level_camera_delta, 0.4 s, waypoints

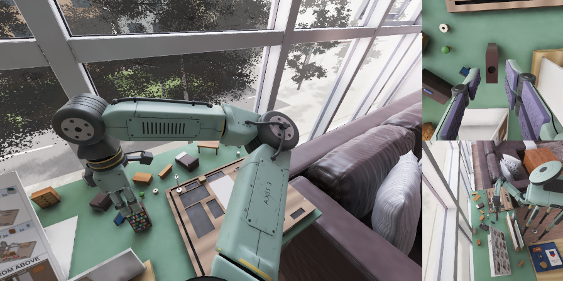R -214 381 240, 0 100 0, 44 0 -90, 36. Base. Head -4 37. Camera 531, 0 60 80, 100 0 0

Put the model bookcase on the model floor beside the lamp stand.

R500541501 B500500500
